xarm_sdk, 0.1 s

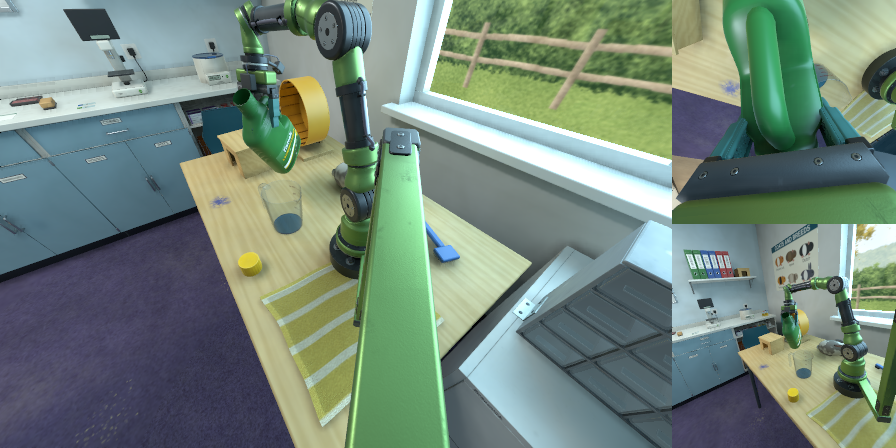R 326 -214 300, 4 19 -98, -98 20 0, 80. Camera -6 420 549, 12 -70 -71, -99 -17 0
arm.set_servo_cartesian([325.8, -213.7, 300.1, -180.0, 11.1, -101.4])
arm.set_gripper_position(723)

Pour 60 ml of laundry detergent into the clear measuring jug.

arm.set_servo_cartesian([366.7, -204.7, 308.8, -178.9, 18.2, -109.1])
arm.set_gripper_position(639)
